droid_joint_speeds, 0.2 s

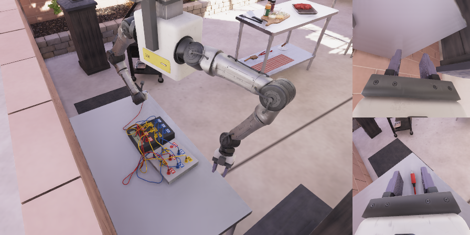R joints -1 49 -87 96 40 -100 30, -60 -385 47, -64 -62 -45, -70 72 0, 44. L joints 40 93 -121 120 -29 -37 126, 160 508 171, 44 11 -89, -24 97 0, 44. Torso joints 631. Base. Camera 768 846 1163, -50 -53 -68, -71 70 -2

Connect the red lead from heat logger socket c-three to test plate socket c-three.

[0.00, -0.07, -0.04, -0.15, -0.06, 0.06, -0.06, 0.77, 0.00, 0.00, 0.00, 0.00, 0.00, 0.00, 0.00, 0.53, 0.000, 0.000, 0.000, 0.00]
